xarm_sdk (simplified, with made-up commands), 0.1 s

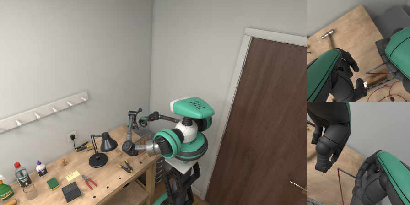R 499 -19 245, 17 18 -97, 99 2 17, 0, tips 18 38 106, 19 50 108, 7 45 63, -10 42 56, -22 42 51. L 493 53 244, -42 -18 -89, -91 0 42, 7, tips 17 -31 106, 18 -63 108, 6 -44 74, -10 -40 66, -22 -39 60. Base. Camera -566 968 1406, 58 -62 -52, -72 -70 3
right.set_servo_cartesian([498.6, -19.5, 245.2, 170.0, -9.8, 92.8])
right.set_gripper_position(0)
right.move_thumb(17.5, 37.8, 105.8)
right.move_index(19.3, 50.0, 107.7)
right.move_middle(6.7, 44.9, 63.0)
right.move_ring(-10.1, 42.2, 56.3)
right.move_little(-21.9, 41.7, 51.1)
left.set_servo_cartesian([492.9, 52.8, 244.3, 154.5, -9.3, -85.6])
left.set_gripper_position(63)
left.move_thumb(17.3, -31.0, 106.0)
left.move_index(17.9, -62.7, 107.5)
left.move_middle(6.2, -43.6, 74.0)
left.move_ring(-9.6, -39.9, 66.3)
left.move_little(-21.6, -39.2, 59.5)
base.move(0.0, 0.0, 0.0)

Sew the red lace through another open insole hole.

right.set_servo_cartesian([498.2, -16.8, 244.8, 170.0, -9.8, 91.3])
right.move_thumb(19.7, 52.1, 96.8)
right.move_index(22.8, 35.6, 96.8)
right.move_ring(-10.6, 41.6, 56.7)
right.move_little(-21.6, 41.7, 51.2)
left.set_servo_cartesian([494.0, 52.5, 243.9, 154.8, -8.9, -86.2])
left.set_gripper_position(64)
left.move_thumb(17.6, -30.8, 105.8)
left.move_index(17.9, -62.3, 107.5)
left.move_middle(6.1, -43.4, 73.7)
left.move_ring(-9.6, -39.9, 66.4)
left.move_little(-21.5, -39.2, 59.5)
base.move(-0.1, 0.1, 0.0)
